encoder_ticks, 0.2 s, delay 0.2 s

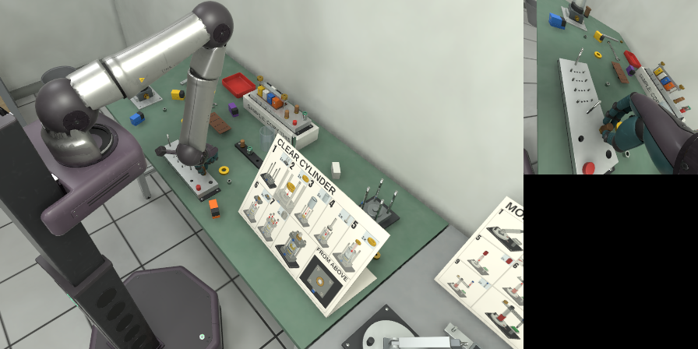R joints 18 78 -1 120 -39 -53 -15, 379 0 54, 3 3 -100, 85 52 5, 8, tips 14 32 124, 24 55 124, 6 56 125, -10 40 62, -21 39 56. Torso joints 901. Base. Camera -189 -688 1009, 52 40 -75, 61 -79 0
2248,2935,2033,3411,1606,1440,1877,8,14,32,124,24,55,124,6,56,125,-10,40,62,-21,39,56,901,0,0,2048

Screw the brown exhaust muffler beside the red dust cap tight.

2222,3009,2279,3443,2374,1235,1942,0,17,50,118,23,50,123,6,51,122,-10,41,58,-21,39,54,901,0,0,2048
